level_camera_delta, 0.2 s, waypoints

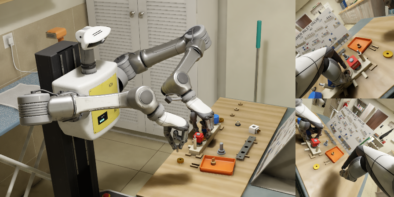R 61 814 1352, 4 100 1, 100 -4 -3, 0, tips 17 39 134, 18 58 135, 7 48 68, -11 46 60. L 170 889 1558, 4 100 -3, -80 5 59, 12, tips 15 -30 134, 16 -70 136, 7 -47 81, -11 -44 72. Base. Camera 954, -2 42 91, 100 6 0

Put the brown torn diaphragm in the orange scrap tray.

R496500493500500500500t501510496i502490497m500499501r500500500 L500504500500500500501t500501500i500500500m500500500r500500499 B500500500
